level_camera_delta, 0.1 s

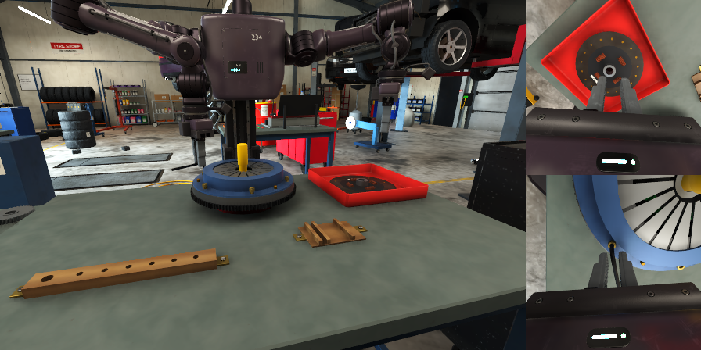R -182 174 702, 0 100 0, 58 0 -82, 15. L 351 90 740, 0 100 0, -45 0 -89, 20. Base. Camera 1135, 0 29 96, 100 1 0

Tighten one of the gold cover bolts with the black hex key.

R498500501500500499485 L498499500500500500500
